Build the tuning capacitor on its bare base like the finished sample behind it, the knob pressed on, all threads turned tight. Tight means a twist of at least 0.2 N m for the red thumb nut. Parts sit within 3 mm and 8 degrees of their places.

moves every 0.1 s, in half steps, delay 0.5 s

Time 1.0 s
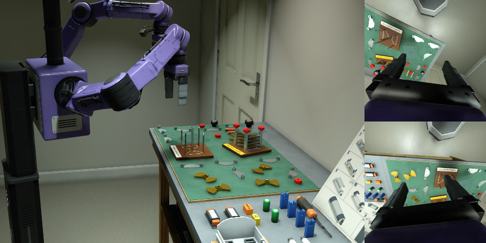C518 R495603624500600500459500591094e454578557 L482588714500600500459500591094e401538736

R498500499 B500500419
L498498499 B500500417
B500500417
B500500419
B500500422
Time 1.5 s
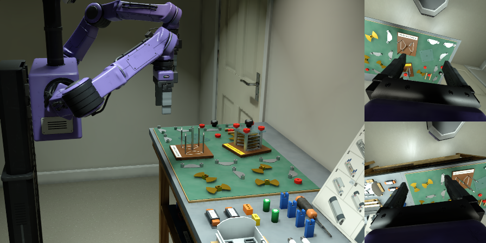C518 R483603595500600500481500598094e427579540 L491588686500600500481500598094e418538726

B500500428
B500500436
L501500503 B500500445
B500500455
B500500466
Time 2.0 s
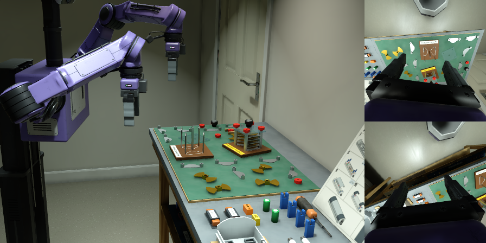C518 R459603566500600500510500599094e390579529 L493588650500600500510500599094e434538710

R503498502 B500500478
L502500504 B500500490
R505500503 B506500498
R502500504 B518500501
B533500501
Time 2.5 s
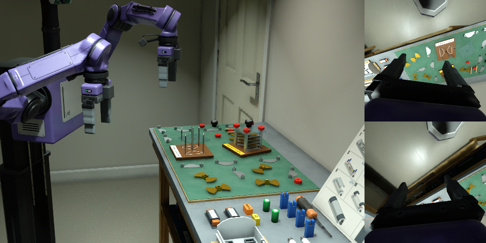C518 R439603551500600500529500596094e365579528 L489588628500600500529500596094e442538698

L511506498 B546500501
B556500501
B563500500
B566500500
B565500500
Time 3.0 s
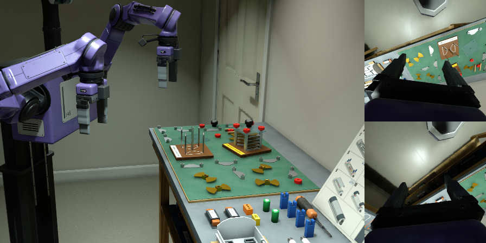C518 R443602549501600500530500595094e369578526 L493587625501600500530500595094e449538695

B560500500
B553500500
B543500500
B530500501
B515500501
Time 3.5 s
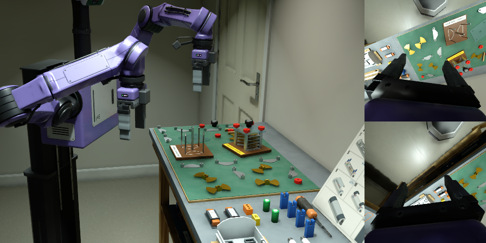C518 R474603539500600500530500595094e399578517 L525588615500600500530500595094e479538685

B504500505
B499500515
L493496503 B499500531
R503500502 L502500504 B500500547
R511502502 B500500559
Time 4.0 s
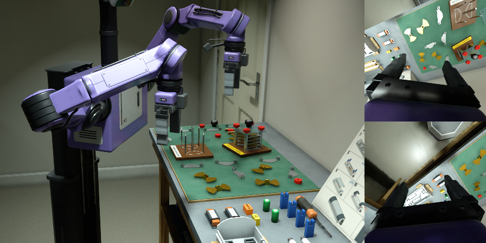C518 R494603533499600500530500595094e418578511 L544589609500600500530500595094e497538680

B500500568
B500500574
B500500578
R499498502 L499498502 B500500577
B500500574
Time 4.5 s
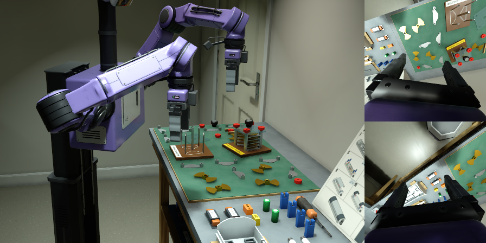C518 R506603542500600500518500598094e434578511 L546588624500600500518500598094e492537688

R502500501 B500500568
B500500559
B500500546
R495500497 B500500532
L498500496 B500500517
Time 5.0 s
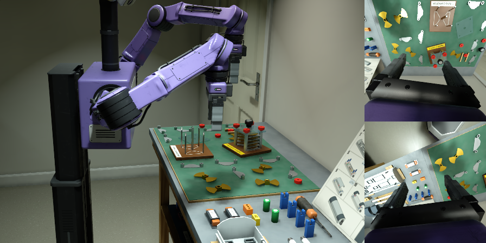C518 R530603567500600500492500600094e469578518 L547588657500600500492500600094e478537704

L499500494
R501500496
hold
L500500500
hold
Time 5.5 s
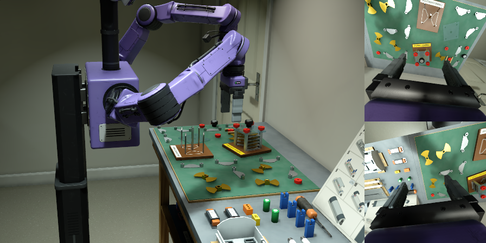C518 R540603584500600500477500597094e487578526 L544588675500600500477500597094e469537712

hold
hold
hold
L499500502
L501500510500506500500
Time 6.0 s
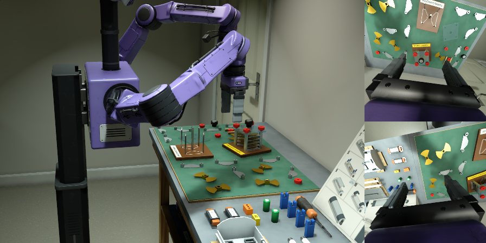C518 R540603583500600500477500597094e487578526 L544588675500600500477500597094e469538711

L505502525501514498500
L508504542501524498500e497500522
L511508560501534498500e493500532
L511512577501542498500e492500540
L511518592501552498500e490502551
L509522605501560498500e488504557
L507530613503568499500e487506563
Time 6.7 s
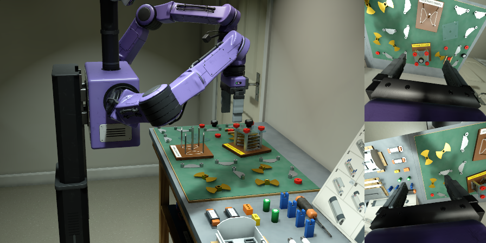C518 R540603583500600500477500597094e487578526 L545588677501600500482500598094e469538713

L501534618503572499500e484508567
L497542620503576499500e481512569
L491546619503578499500e479516568
L485550613503580502500e480518566
L481552605503578502500e479520563
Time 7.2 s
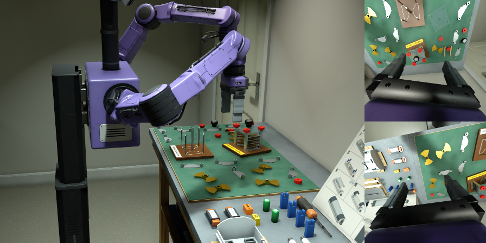C518 R540603583500600500477500597094e487578526 L547592695502600500518499598094e466538724

L478554594502574504500e480520559
L478554584501570503500e479520553
L478550572501562503500e482520545
L478544558499554502500e483518537
L483534544499542502500e486514529
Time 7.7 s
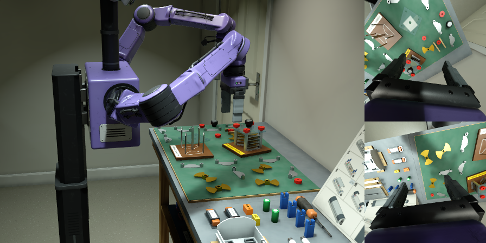C518 R540603583500600500477500597094e487578526 L546601721502600501569498572094e462542740

L487524530499530502500e489510519
L491514518502518501500
hold
L499502502
L500500500500500500500
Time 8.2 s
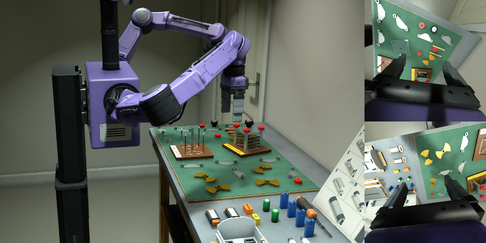C518 R540603583500600500477500597094e487578526 L541613738500600500595500531094e458546750

hold
hold
R501498517500492500500
R503502536500484500500
R506522559500472500500
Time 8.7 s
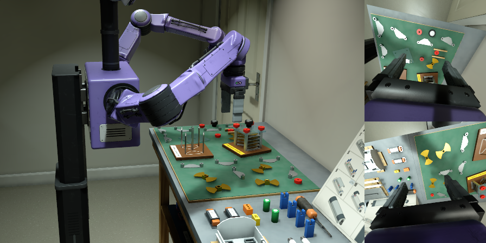C518 R540603583500600500477500597094e487578526 L539615741500600500598500520094e457547751

R507546579500460500500
R509570595500446500500
R508586604500434500500
R508596607500424500500e569506548
R509600609503420499500
R509600609503418499500
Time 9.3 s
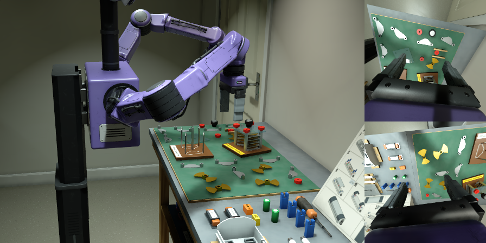C518 R541606592500600500463500593094e491575529 L539615741500600500598500520094e457547751

R509600609503418499500
R507602608503420499500
R508602607503424499500e570542578
R508598599503432499500e563550578
R508592589501440498500e554552574
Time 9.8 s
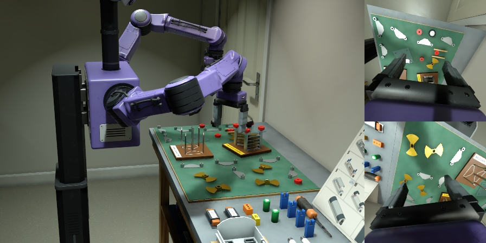C518 R543626615499600499420500560094e506575540 L539615741500600500598500520094e457547751

R505576568501456498500
R502558547501470498500
R501534524503484499500
hold
hold
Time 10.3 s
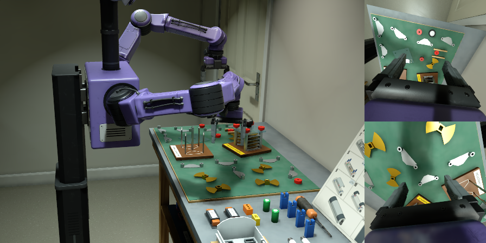C518 R545648637499600499400499510094e521583558 L539615741500600500598500520094e457547751

hold
R500500500
R500504500
R500524500
R500546500
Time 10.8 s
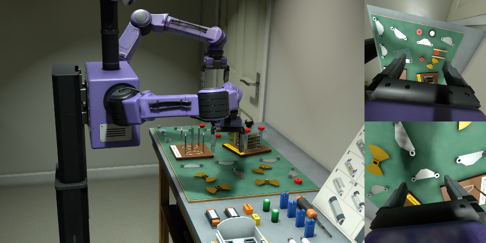C518 R545655643499600500400499496094e524587563 L539615741500600500598500520094e457547751

R500556500
R500552500e506530506
R500534500
hold
hold
hold
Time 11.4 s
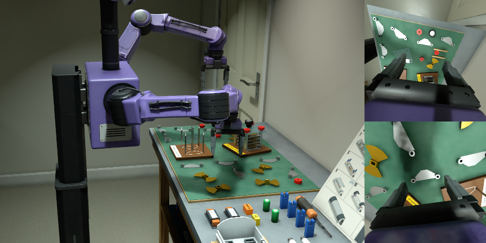C518 R545660643499600500400499496094e525590564 L539615741500600500598500520094e457547751

R500498500500500500479
hold
hold
R500500500
R500496500
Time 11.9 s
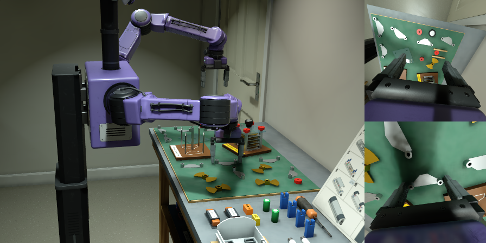C518 R545666643500600500400500496094e525593564 L539615741500600500598500520094e457546751

R500480500
R499458502
R496428502
R489406509500498500500e493456500
R473396526500494500500e495452511
R456398545500490500500e499448531
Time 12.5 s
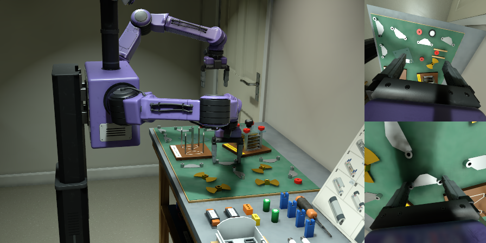C518 R545665643499600500400499496085e525592564 L539615741500600500598500520094e457546751

R436414563498488499500e503446550
R423432576500488500500e504450565
R412452585500488500500e505458575
R410464589500488500500e504464584
R411476587499488502500e502470588
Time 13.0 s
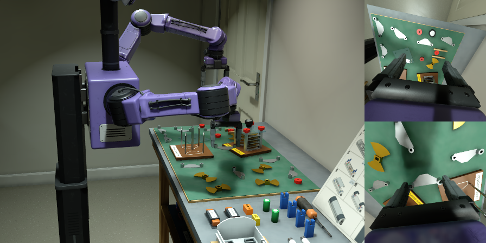C518 R542646647500600501400500493085e524583565 L539615741500600500598500520094e457547751

R416484583502490501500e498476585
R429492570502492501500e497484573
R443500556e496492560
R465516534
R481528518502498501500
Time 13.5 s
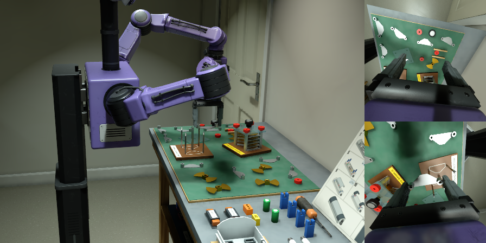C518 R523635665501600499401500484085e525573582 L539615741500600500598500520094e457547751

R494524506
hold
hold
hold
hold
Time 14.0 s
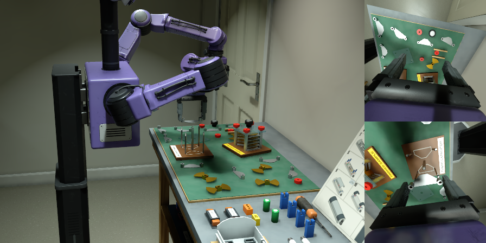C518 R512636676500600500402500480085e524571594 L539615741500600500598500520094e457547751

R498506499
R499512497
R499522497
R499530497
R500534500
R500530500e507520504
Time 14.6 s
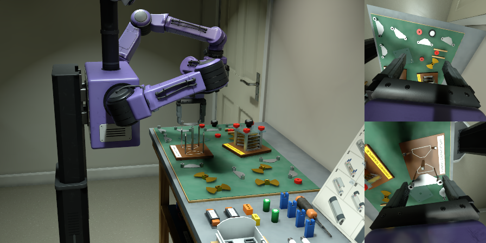C518 R512638677500600500402500479085e525572594 L539615741500600500598500520094e457547751

R500520500
hold
hold
hold
R500520500
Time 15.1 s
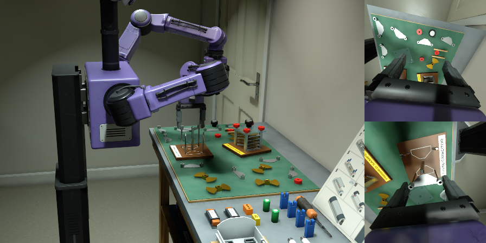C518 R512644676500600500402500479085e526575595 L539615741500600500598500520094e457547751

R500544500
R500568500e509538508
R500576500e509544511
R500570500e509542508
R498554499e507532504
R498532499
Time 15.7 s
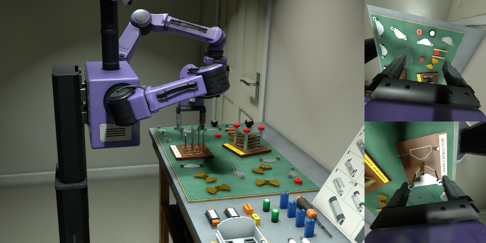C518 R512647676500600500402500479085e526578595 L539615741500600500598500520094e457547751

hold
hold
R500500500500500500510
hold
hold
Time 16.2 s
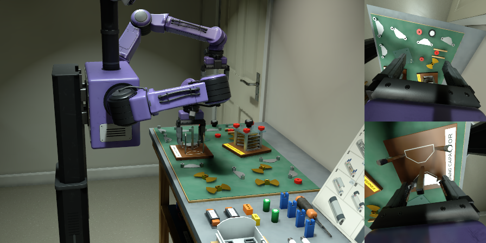C518 R512661676500600500402500480085e528585597 L539615741500600500598500520094e457547751

hold
hold
hold
R500478500 L500502500
R500452500 L500508500
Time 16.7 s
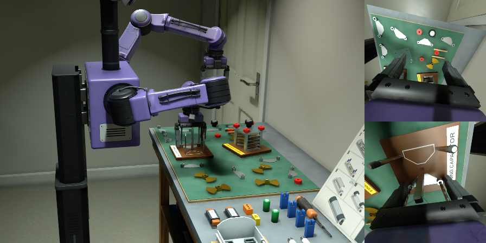C518 R512662676500600500402500480094e528586597 L539615741500600500598500520094e457547751

R500416500e489450491 L500524500
R501396498e487444487 L498544499
R504390493500498500500e486446481 L498572499
R514402483500494500500e487456472 L500596500
R534434460499484502500e494480451 L500616500
R556466434499474502500e501506426 L500622500
R574494410500464500500e504530404 L500616500
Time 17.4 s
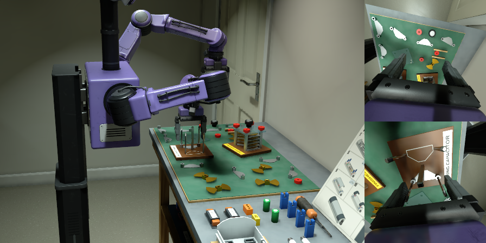C518 R512650676500600500402500479094e527579595 L539619741500600500598500520094e458547752

R584510395500456500460e501542395 L501604498
R589518389498450499460e496556391 L501582498
R590522390498444499460 L498560499
R590526390498442499482 L497534501
R590528390498440499500
